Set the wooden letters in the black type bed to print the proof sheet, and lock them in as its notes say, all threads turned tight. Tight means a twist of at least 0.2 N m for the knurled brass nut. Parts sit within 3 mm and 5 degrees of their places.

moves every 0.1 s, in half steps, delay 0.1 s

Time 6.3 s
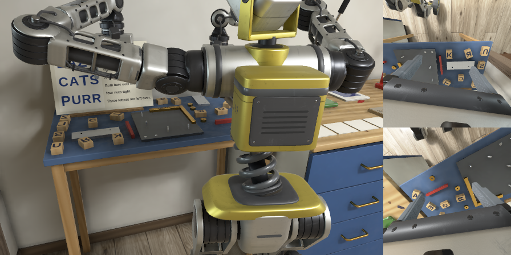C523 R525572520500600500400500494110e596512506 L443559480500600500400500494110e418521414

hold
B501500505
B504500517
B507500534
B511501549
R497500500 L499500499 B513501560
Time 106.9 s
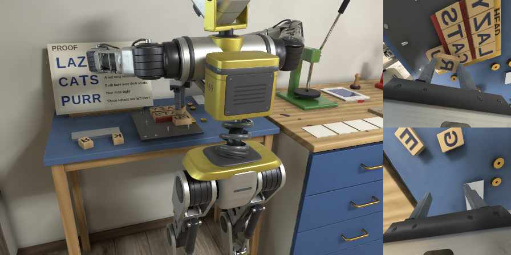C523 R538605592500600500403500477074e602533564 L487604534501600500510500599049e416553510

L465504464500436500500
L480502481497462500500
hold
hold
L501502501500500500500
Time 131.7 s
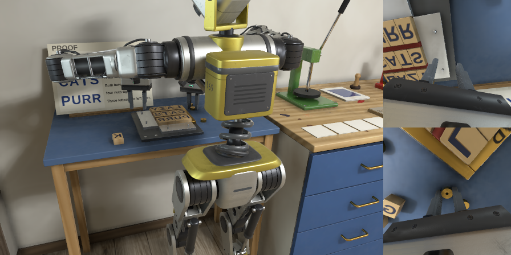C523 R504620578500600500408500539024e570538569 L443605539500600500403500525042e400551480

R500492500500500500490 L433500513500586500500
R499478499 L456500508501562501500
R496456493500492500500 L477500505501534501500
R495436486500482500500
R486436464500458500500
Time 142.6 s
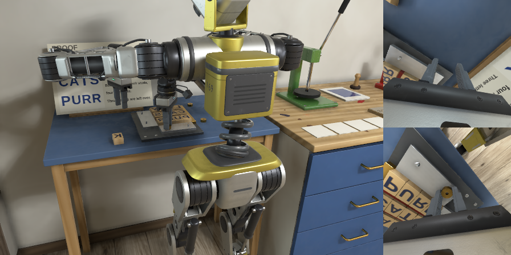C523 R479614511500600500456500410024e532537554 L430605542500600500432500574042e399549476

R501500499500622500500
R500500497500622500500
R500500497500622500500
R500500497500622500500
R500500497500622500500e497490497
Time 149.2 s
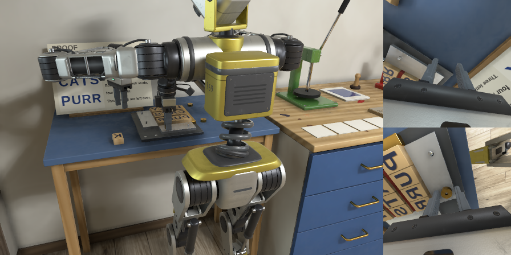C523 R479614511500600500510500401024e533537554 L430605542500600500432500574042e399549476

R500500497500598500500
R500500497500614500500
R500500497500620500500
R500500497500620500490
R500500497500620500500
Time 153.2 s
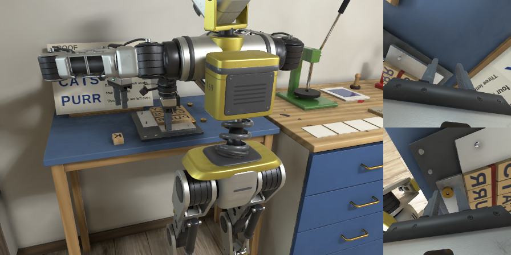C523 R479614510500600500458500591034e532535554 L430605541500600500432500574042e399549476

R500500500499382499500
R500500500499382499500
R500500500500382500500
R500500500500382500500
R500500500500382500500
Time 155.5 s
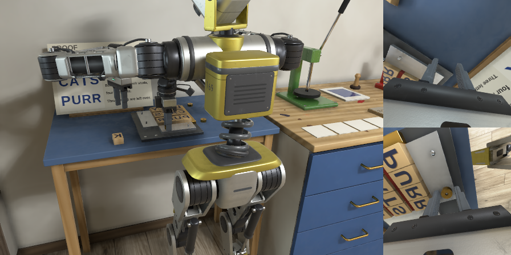C523 R479615510500600500523500403034e532538554 L430605541500600500432500574042e399549476

hold
R500500500499502499484
R500500500500512500500
R499500499500540500500
R499500499500570500500
R499500499500596500500
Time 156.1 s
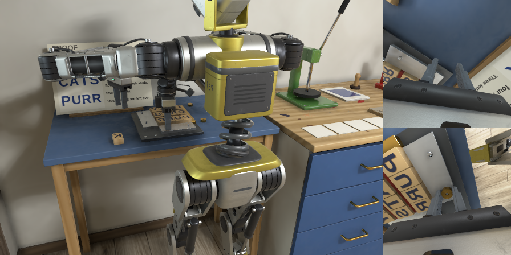C523 R479615511500600500502500400024e532538554 L430605542500600500432500574042e399549476

R499500499500612500490
R499500499500620500500e497492497
R499500499501622501500
R499500499501622501500
R500500497500622500500
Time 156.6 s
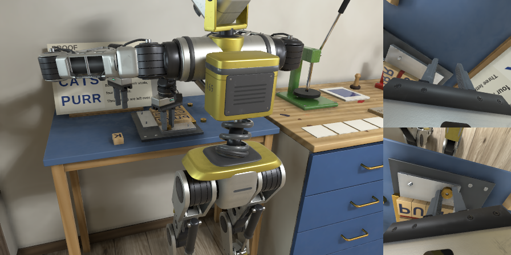C523 R479615511500600500414500448024e532536554 L430605541500600500432500574042e399549476

R500500497499622501500
R499500499500620500500
R499500499500620500500
R499500499500622500500
R499500499501622501500
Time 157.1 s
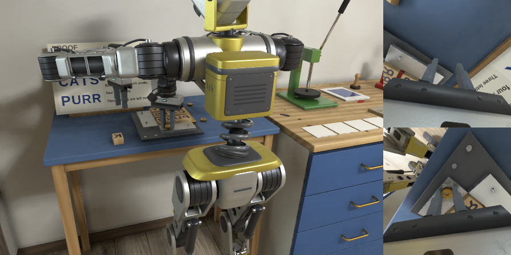C523 R479615511501600500416500554024e532536554 L430605542500600500432500574042e399549476

R499498499501622501500
R499498499501622501500
R499498499501622501500
R499498499501620501500e497490497
R499498499500620500500
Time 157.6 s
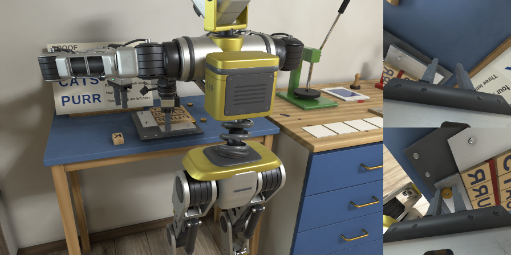C523 R479615511500600500513500599024e532535553 L430605542500600500432500574042e399549476

R499498499500622500500
R499498499501622501500
R499498499501622501500
R499498499500620500500
R499498499500618500500e500484497
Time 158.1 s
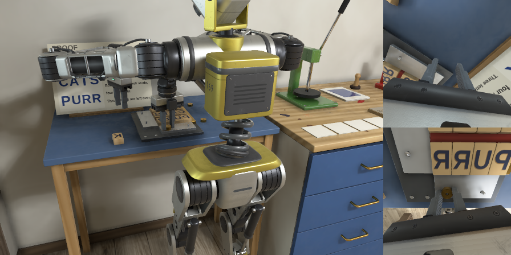C523 R479615511500600500595500532024e531534553 L430605542500600500432500574042e399549476

R499498499500610500500
R499498499500570500500
hold
hold
hold
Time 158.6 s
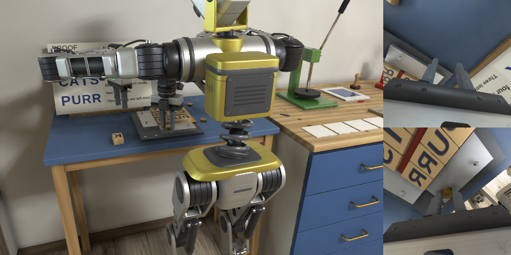C523 R479615511501600500595500469024e531532552 L430605542500600500432500574042e399549476

R499498499500496500510
R499498499500488500500
R499498499499450501500
R501500501499410501500
R501500501500390500500
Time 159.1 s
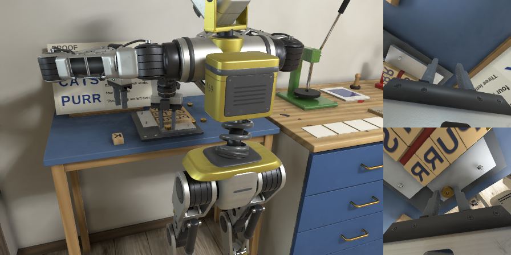C523 R479614510500600500600500504034e531532553 L430605541500600500432500574042e399549476

R500500500500384500500
R500502500500382500500
R501502501500382500500
R500500500500384500500
R500500500500384500500
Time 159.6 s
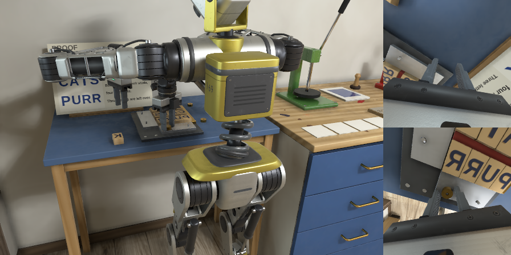C523 R479615510500600500544500590034e532535553 L430605541500600500432500574042e399550476

R500500500500382500500
R500500500500382500500
R500500500500382500500
R500500500500382500500
R500500500500382500500
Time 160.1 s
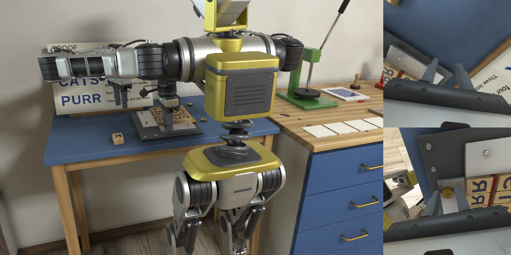C523 R479615510500600500441500581034e532536554 L430605541500600500432500574042e399549476

R500500500500382500500
R500500500499382499500
R500500500499382499500
R500500500500384500500
R500500500500384500500
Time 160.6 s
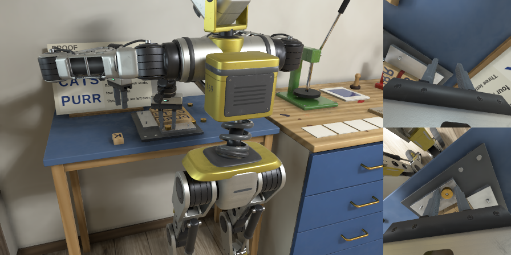C523 R479615510500600500401500485034e532537554 L430605541500600500432500574042e399549476

R500500500500382500500
R500502500500382500500
R500502500500382500500
R500500500500390500500
R500500500500430500500
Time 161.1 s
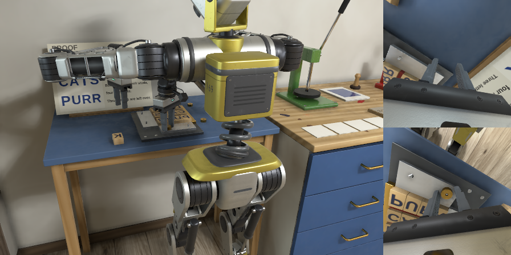C523 R479615510500600500465500406034e532538554 L430605541500600500432500574042e399549476

R500500500
hold
hold
R500500500500504500484
R500500500500510500500e499492499
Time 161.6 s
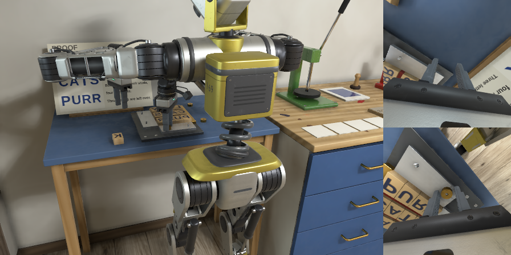C523 R479615510500600500475500403026e532538554 L430605541500600500432500574042e399549476

R500500500500538500500
R499500499500570500500
R499500499500598500500
R499500499500614500500
R499500499500620500490
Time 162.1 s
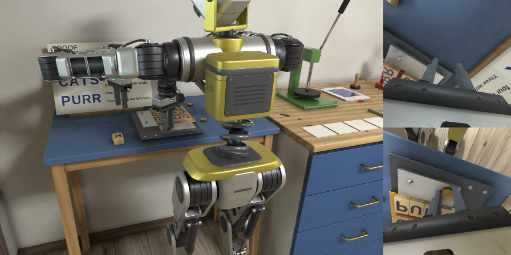C523 R479615511500600500419500441024e532537554 L430605542500600500432500574042e399549476

R499500499500620500500
R499500499500622500500
R499500499500622500500
R499500499500622500500
R499500499500622500500
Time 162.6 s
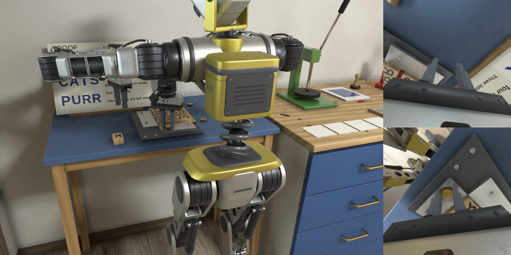C523 R479615511500600500412500547024e532537554 L430605542500600500432500574042e399549476

R499498499500622500500
R500498500501620501500
R500498500501620501500e496488496
R499498499500622500500
R499498499500622500500
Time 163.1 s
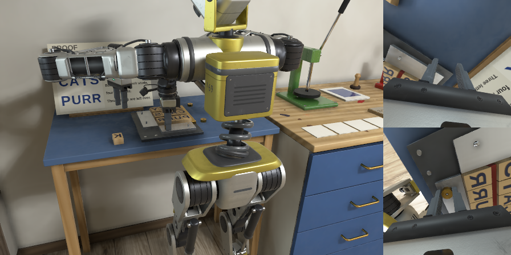C523 R479615511500600500504500600024e532535553 L430605542500600500432500574042e399549476

R499498499500622500500
R499498499500622500500
R500498497500618500500
R500498497500604500500
R500498497500590500500
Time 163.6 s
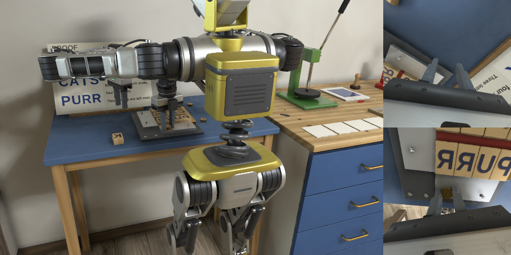C523 R479615511500600500589500545024e532534553 L430605542500600500432500574042e399549476

R499498499500584500500
R500498500500582500500
R499500501500578500500
R500500500500568500500
R500500500500544500500
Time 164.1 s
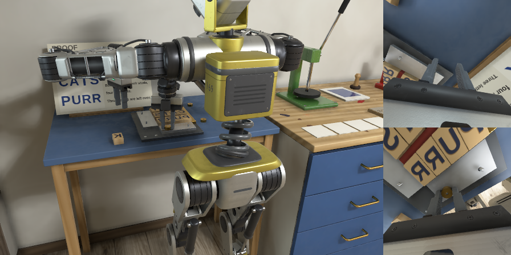C523 R479615510500600500597500477025e531533553 L430605541500600500432500574042e399549476

hold
hold
hold
R501500501500502500517
hold
hold
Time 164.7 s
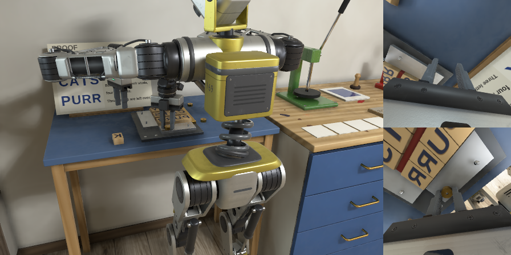C523 R479615510500600500595500469041e531533553 L430605541500600500432500574042e399549476

R500498500
R500488500
R500476503500498500500
R504462510500484500500
R510454523500464500500
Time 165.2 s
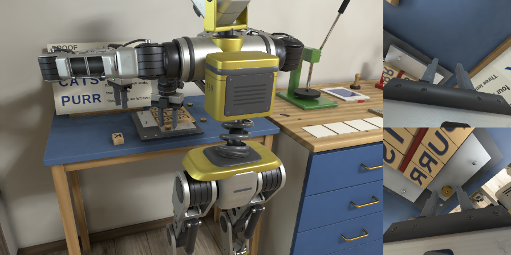C523 R480611511500600500596500471041e533531554 L430605541500600500432500574042e399549476

R523464549500436500500
R537482570500410500500 L503500500
R544494587500396500500 L514500498
R547500596501392499500 L533502494
R548502597501394499500 L564502490
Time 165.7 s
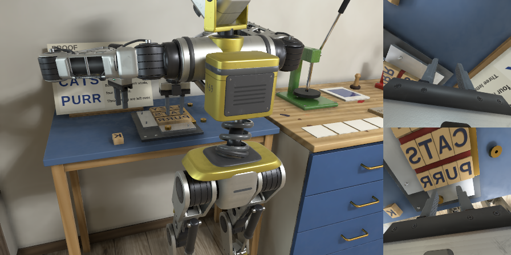C523 R488605528499600500591501542041e550529563 L432605541500600500432500574042e399550477

R548500597499396499500 L590504486
R548500597499396499500e574502519 L608504482
R547500596500396500500 L618504481
R544500590501394501500 L624504482
R542500584500396500500 L628506480e550516590
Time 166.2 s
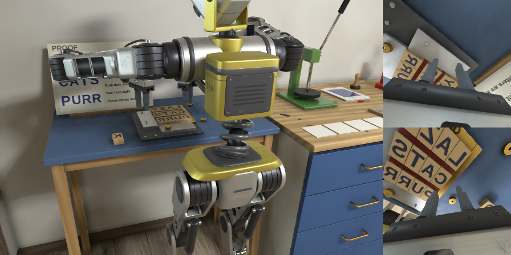C523 R501605553500600500518500598041e570531568 L459606537500600501432500574042e405554492

R531500564500414500500 L628506480
R519500542500440500500 L628504480
R510500520501466499500 L630506479
L628506480
L628504480
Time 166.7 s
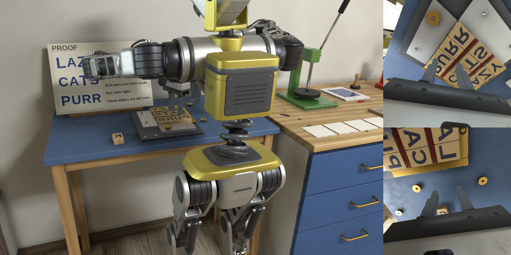C523 R507605566501600500461500592041e576533569 L494607532500600500432500574042e427560517

L628504480
L630504479
L628504480
L621504481
L611504482
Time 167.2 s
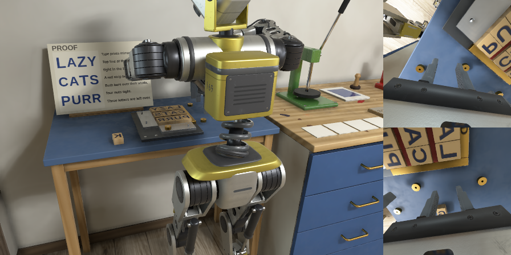C523 R507605566501600500461500592041e576533569 L528608526500600500432500574042e460563531

L584504488
L554502494
R499500501 L524502497
L507500499e507494502
L500500500500502500500e500492503
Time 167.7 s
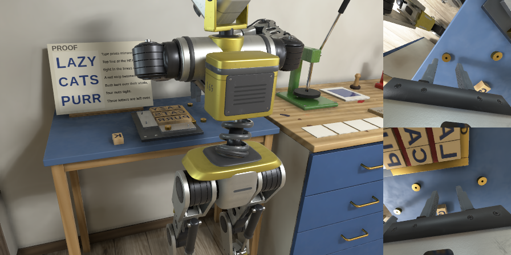C523 R507605566501600500461500592041e576533569 L544609524500600500432500574042e473563532

hold
L500500500500500500500
L501502501500494500500
L501504501500488500500
L500516500500480500500
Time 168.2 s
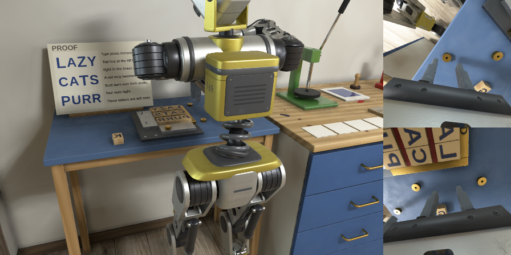C523 R507605566501600500461500592041e576533569 L544609524500600500431500572042e473563532

L499528499500476500500
L500540500500480500500
L500544500
L500536500
L500524500
